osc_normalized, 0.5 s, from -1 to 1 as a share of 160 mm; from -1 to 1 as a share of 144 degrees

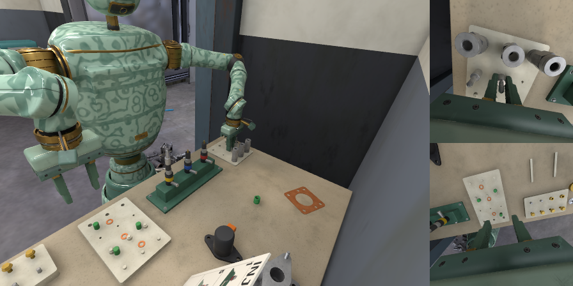R 428 -320 207, 0 0 -100, 1 -100 0, 45. L 409 286 26, 0 0 -100, 0 -100 0, 16. Base. Camera 843 -406 543, -52 68 -52, 77 63 6

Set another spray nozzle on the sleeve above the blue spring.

[0.000, 0.000, 0.000, 0.000, 0.000, 0.000, 0.18, 0.004, -0.097, 0.308, 0.000, 0.000, 0.000, 0.99, 0.000, 0.000, 0.000]
